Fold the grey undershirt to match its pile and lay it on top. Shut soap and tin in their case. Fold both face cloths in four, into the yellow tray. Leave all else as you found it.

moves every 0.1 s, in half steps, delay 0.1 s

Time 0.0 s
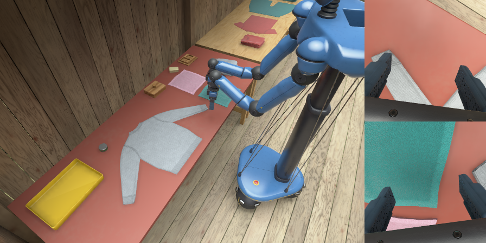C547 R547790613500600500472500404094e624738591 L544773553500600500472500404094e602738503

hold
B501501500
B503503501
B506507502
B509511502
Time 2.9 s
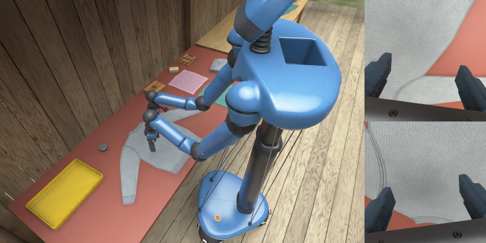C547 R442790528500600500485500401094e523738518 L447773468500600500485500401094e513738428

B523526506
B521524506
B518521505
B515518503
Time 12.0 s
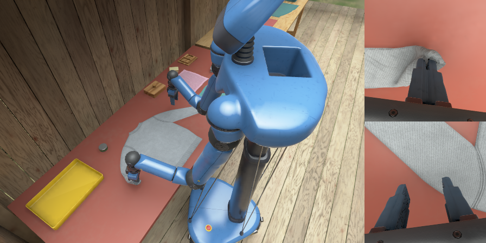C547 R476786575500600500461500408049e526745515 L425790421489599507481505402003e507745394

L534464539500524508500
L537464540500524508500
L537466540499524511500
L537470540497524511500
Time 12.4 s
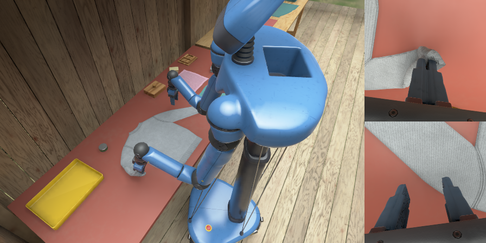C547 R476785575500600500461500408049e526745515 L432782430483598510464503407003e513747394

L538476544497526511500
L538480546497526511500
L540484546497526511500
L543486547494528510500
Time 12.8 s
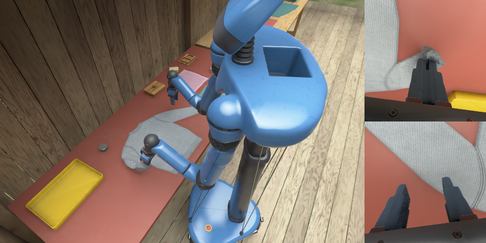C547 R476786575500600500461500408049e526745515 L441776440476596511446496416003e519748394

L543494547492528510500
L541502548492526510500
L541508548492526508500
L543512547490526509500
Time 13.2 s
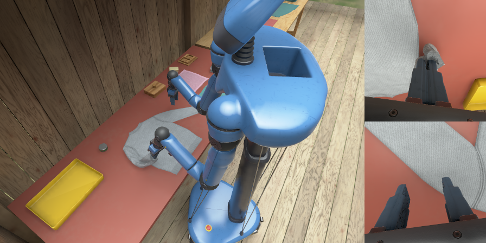C547 R476786575500600500461500408049e526745515 L450775450470595511431487429003e523748394

L542516545490526509500
L540520544489524507500
L537524542489524507500
L537528542489524507500
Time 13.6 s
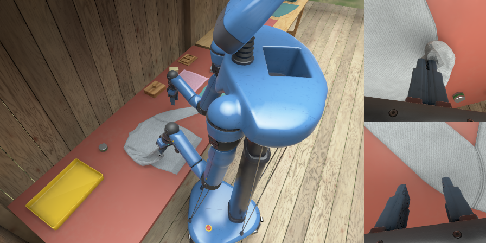C547 R476785575500600500461500408049e526745515 L459778460466594509420476445003e525748394

L537532542489522505500
L537534540489522505500
L529530532491518504500
L515516517
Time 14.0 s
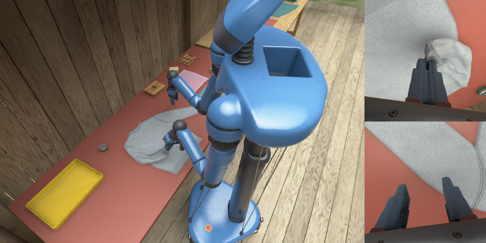C547 R476786575500600500461500408049e526745515 L467785470463593507413468462003e525748397

hold
hold
hold
hold
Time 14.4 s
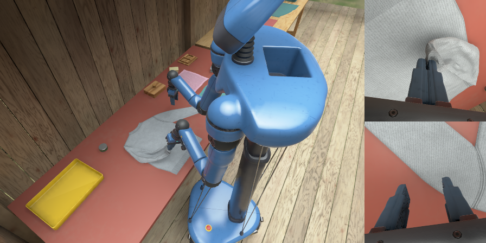C547 R476786575500600500461500408049e526745515 L469787472463593507412467466003e525748397

hold
L503504505499504494500
L509508510500508490500
L514514515500512484500
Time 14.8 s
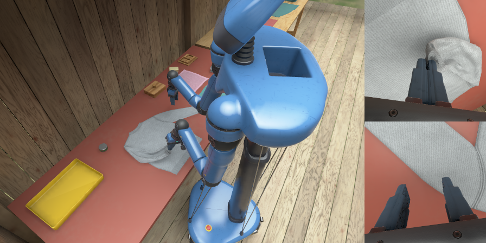C547 R476785575500600500461500408049e526745515 L470788473465594507410469468003e525748398

L517520520503516479500
L518522524503516479500
L521526526502516477500
L523528525504516476500
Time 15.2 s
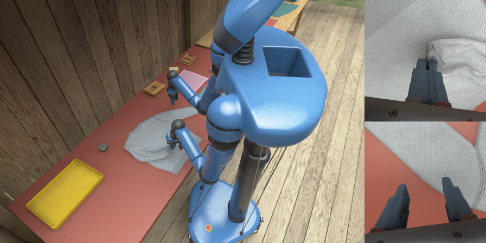C547 R476785575500600500461500408049e526745515 L473793477481597511404484478003e523747401

L523530525505516478500
L522532523505516480500
L522534523505514480500
L522532523504512483500
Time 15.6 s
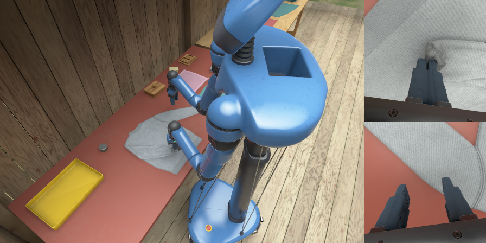C547 R476786575500600500461500408049e526745515 L478800483499599516401501490003e520747404

L520530522504512484500
L516526517503510487500
L513520511502506491500
hold
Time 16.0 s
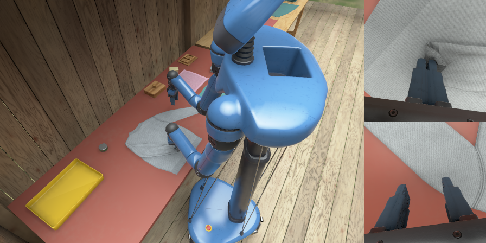C547 R476786575500600500461500408049e526745515 L482806487511598518401512497003e517745408

L502502501501500498500
hold
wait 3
L500498500500500500510
L500498502500500500526
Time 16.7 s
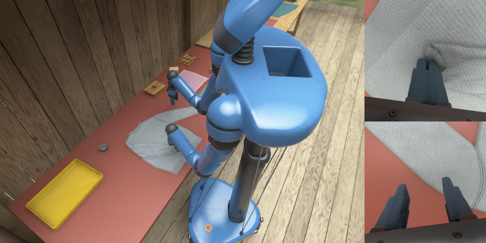C547 R476786575500600500461500408049e526745515 L483807488513597518401513498003e517745409

L500498502
L502492501500500502535
L503470497500494502500
L504452493500486502515
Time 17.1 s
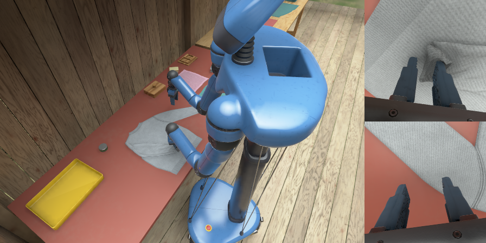C547 R476786575500600500461500408049e526745515 L483805488512598519401512497033e517745409

L507446486499478502500
L509448477496472501500
L502460467496470501500
L495474456494468501500
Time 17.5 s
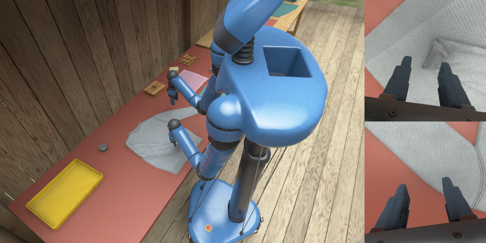C547 R476786575500600500461500408049e526745515 L484794484507598519403511479040e520746405

L487482446492466500500
L483486438492466500500
L483490438494468501500
L483492440494468501500
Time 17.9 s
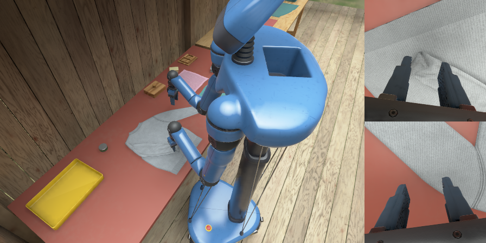C547 R476786575500600500461500408049e526745515 L481790472502599515411509455040e523748398

L482498445492468500500
L484506450492468500500
L483514455491468498500
L483522455489468499500
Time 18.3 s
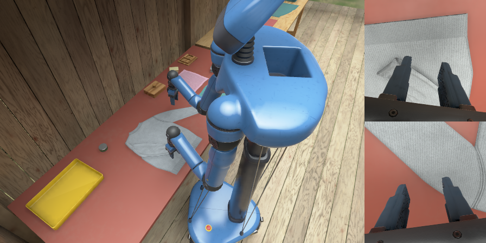C547 R476785575500600500461500408049e526745515 L478790460499599510425506434040e526749393

L484526459489470499500
L485528465491474498500
L486524470491480498500
L490518478493486498500
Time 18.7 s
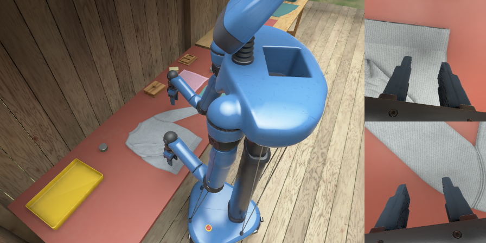C547 R476785575500600500461500408049e526745515 L474796451499600503441502419040e527749391

L495510489496492499500
hold
hold
R488500486
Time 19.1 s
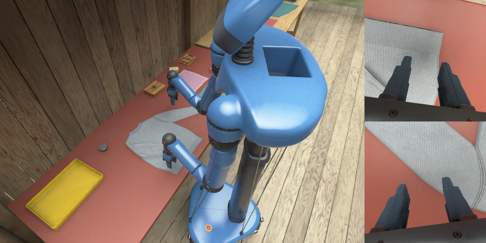C547 R476786575500600500461500408049e526745515 L473798449500600500445500416040e527749391

R475500473500502500500
R461500460 L500498500
R453500450500502500497 L500498500500500500497
R445500444500504500500 L500498500500500500497
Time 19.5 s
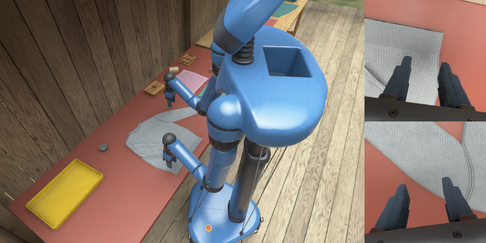C547 R470786569500600500460500408049e525745514 L473798449500600500445500416040e527749391

R442500440500506500496
R439500439498506500500 L501498498
R439500437498504500500 L501496498
R439500439500504500500
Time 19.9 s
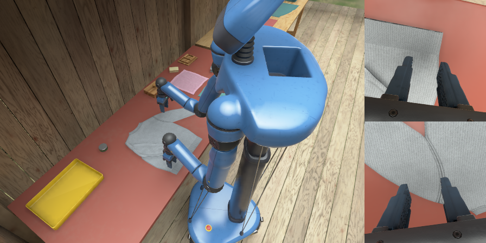C547 R457786555500600500456500410045e521744511 L473797449500600500445500416037e527749391

R439502439500504500496 L501498498
R439502439498506500500
R439500439499506502500 L501498498502500500497
R441502438500506502500 L501498498
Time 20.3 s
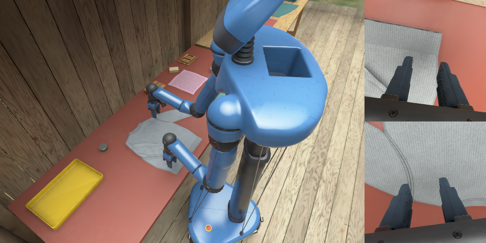C547 R443786542501600500453500412041e515743508 L473797449500600500445500416037e527749390

R441502438500506500496 L503498497
R441502438498506500500 L503498497
R439502439498504500500 L501498498
R439506439500506500500 L501498498500500500497
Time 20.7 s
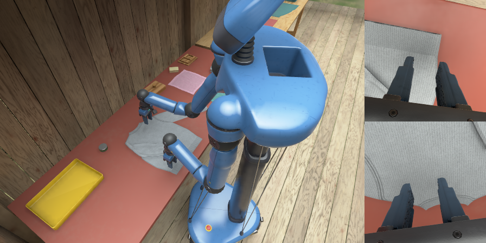C547 R430787528501600500449500414037e507740506 L474797448500600501445500416034e528749390

R439508439500506502495 L503498497500500500495
R441510438500506502500 L503498495
R442512440498506500500 L503496495
R440516441498506500500 L503496495
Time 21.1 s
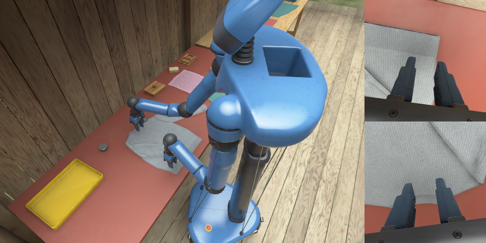C547 R417789514501600500445501417032e497736502 L474796447500600500445500416029e528749389

R442518440500508502495 L503498495500500500496
R445518444500508502500 L503498495
R450516448500506500500 L503498495
R461512458498504500500
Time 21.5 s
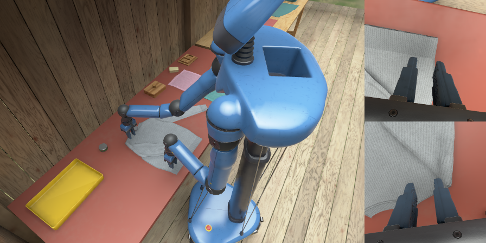C547 R404793502501600500440501420027e485727498 L475796446500600501445500416025e529749388

R472508470 L501498498
R486504485500502502500
L502500500
L502500500
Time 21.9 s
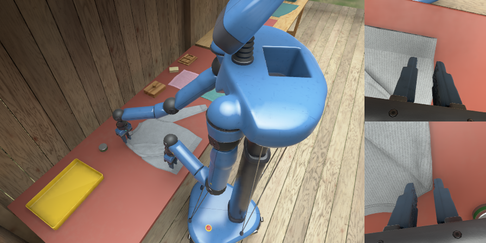C547 R399795496500600500439500421027e477720495 L475796446500600501445500416025e529749388

hold
R500502500 L500500500
R500510500e498508500 L500510500e499510502
R500524500e498524500 L500526500e499526502
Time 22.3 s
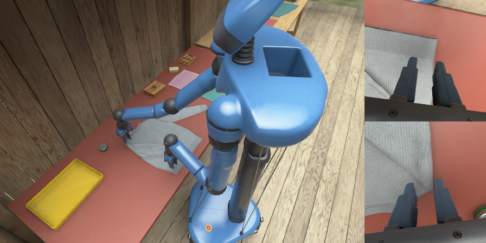C547 R399796496500600500439500421027e477720495 L475796446500600501445500416025e529749388

R500538500e498536500 L500538500e500538500
R498544500e498538500 L500542500e500542500
R498538500e500540500 L500538500e498542500
R500524500e502534500 L500524500e499532502
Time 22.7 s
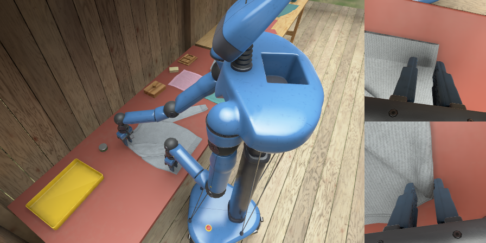C547 R399804496500600500439500421027e477727495 L475805446500600500445500416025e529756388

L500508500
hold
hold
hold
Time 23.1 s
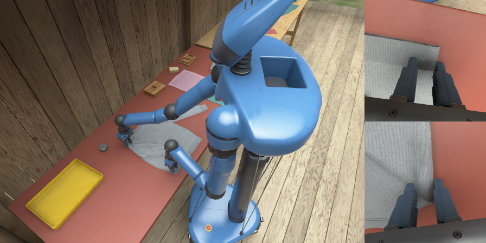C547 R399806496500600500439500421027e477731495 L475807446500600501445500416025e529760388

hold
R500502500 L500502500
R500508500 L500508500
R502510501 L502514501
R502508501 L502514501
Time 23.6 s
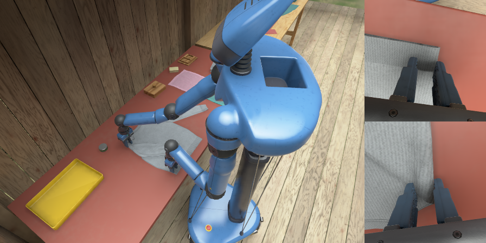C547 R399807496500600500439500421027e477731495 L475807446500600500445500416025e529760388

L502512500
L500508500
R500500500 L500504500
R500502500 L500504500
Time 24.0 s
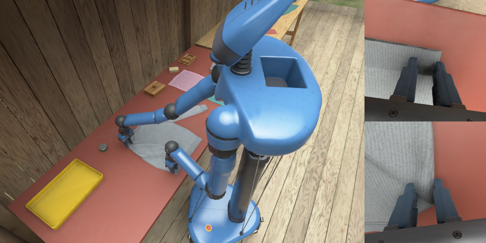C547 R399808496500600500439500421027e477731495 L475810446500600500445500416025e530760388

hold
R500502500
R500502500
R500502500
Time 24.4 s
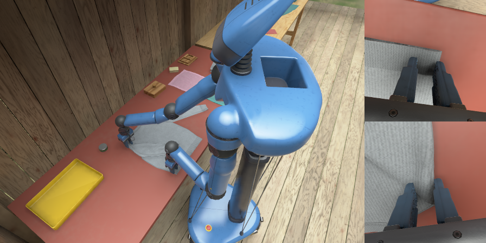C547 R399808496500600500439500421027e477731495 L475810446500600501445500416025e530760387

R500502500
hold
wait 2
R500502500
hold
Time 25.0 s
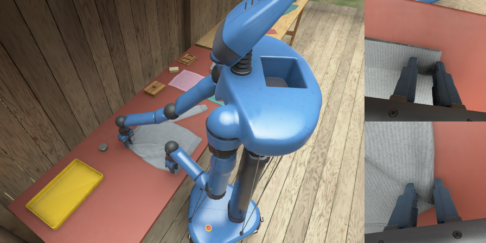C547 R399809496500600500439500421027e477731495 L475810446500600501445501416025e530760387

R500502500
R500502500
R500502500
R500502500
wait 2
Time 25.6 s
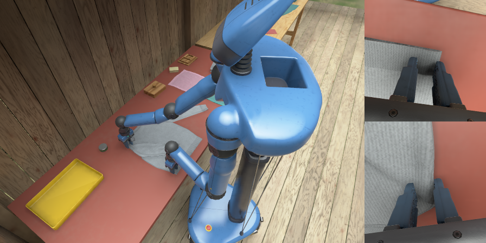C547 R399809496500600500439500421027e477731495 L475810446500600501445500416025e530760388

R500500500500500500495 L500504500498500500495
R500502502
R503504503500500500490 L500506502500500500490
R503502503 L503504503
R503502503500500500496 L503504503500500500490
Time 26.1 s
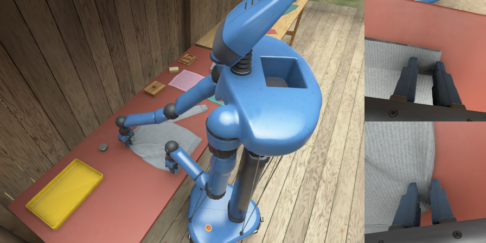C547 R399810497500600500439500421017e477731495 L475810446500600500445500416025e530760388

L503504503498500500496
R501504504500500498495 L503504503500500500493
R501504504
R503502503500500500497 L502504501500500498497
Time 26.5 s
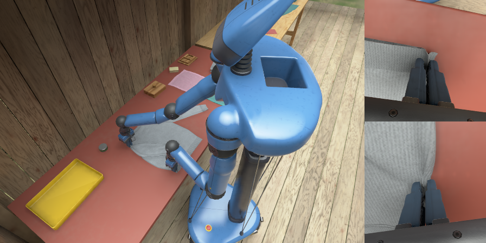C547 R400810497500600500439500421008e477731496 L476810447500600501445500416007e529760388

R503502505 L503506503
R503504505 L503506503498500500500
L503504503
R503504503 L503504503
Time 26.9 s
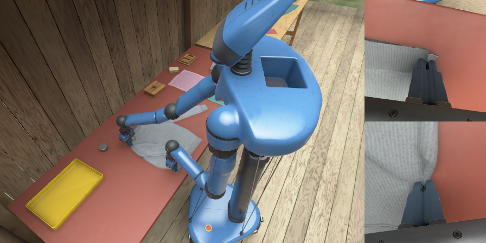C547 R400810498500600500439500421004e478732496 L476810448500600500446500416003e529760388

R503504503500500500490 L503506503
hold
R500506502
L500504500
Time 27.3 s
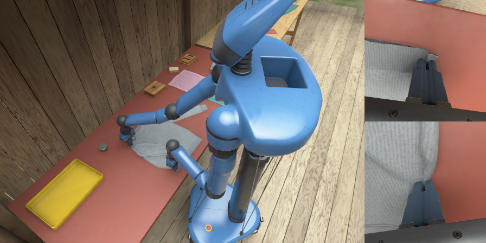C547 R401810498500600500439500421003e478732496 L477810448500600500445500416003e529760388

R500504502
hold
hold
R500498502 L502498501
R501490504 L502490501
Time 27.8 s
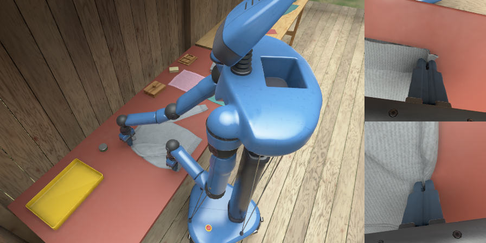C547 R401810498500600500439500421003e478732496 L477810448500600500445500416003e529760388

R501482506500498500500 L505482503
R504474507 L506474507
R506472509500498502500 L509472510502500500500
R507472513499496504500 L511472512
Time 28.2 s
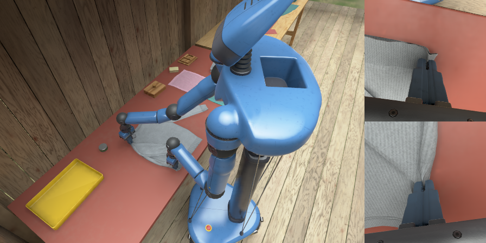C547 R401805500500600500440500420003e480734497 L478806449500600500445500416003e529760389

R511474518498496507500 L513474517502500501500
R512476522496496507500 L515476521505500503500
R514484523494496508500 L516484525
R514492523494494508500 L516492525504500499500
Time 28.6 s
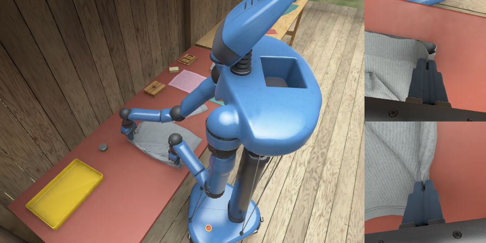C547 R404800504495600497442495419003e485739498 L481800453499600503445502416003e528760389

R517500527492494508500 L517500527
R517506529489494507500 L519506526503500497500
R517510527489496507500 L519510526505500497500
R516512523491498506500 L516512525505500497500
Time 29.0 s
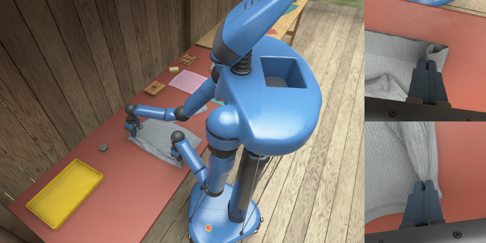C547 R407800510490599490446486417003e492743502 L485801459500600505445504416003e528760391

R515516519493500506500 L514516521503500495500
R511518518493500506500 L511518518502500493500
R508518515495500503500 L507516513500500494500
R506514509497500503500 L506512509501500496500
